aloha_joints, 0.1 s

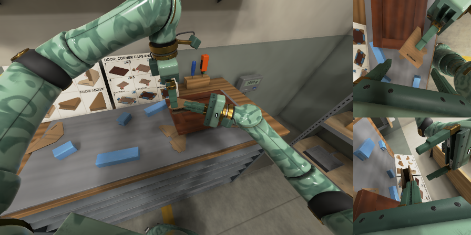R joints 50 25 -45 100 -80 46 -150, 497 49 218, 9 100 1, 15 -3 99, 2. L joints 105 29 -71 100 143 -132 -128, 484 104 274, 11 -7 -99, -92 -38 -8, 104. Torso joints 306. Base. Head 12 45. Camera 158 17 494, 69 15 -71, 21 -98 0
[1.829, 0.503, -1.245, 1.740, 2.492, -2.304, -2.231, 0.94, 0.872, 0.434, -0.793, 1.748, -1.395, 0.806, -2.623, 0.02, 0.306, 0.000, 0.000, 0.000, 0.209, 0.787]

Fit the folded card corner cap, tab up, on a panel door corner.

[1.824, 0.432, -1.237, 1.589, 2.615, -2.470, -2.544, 0.94, 0.871, 0.430, -0.785, 1.747, -1.407, 0.818, -2.784, 0.00, 0.306, 0.000, 0.000, 0.000, 0.207, 0.787]
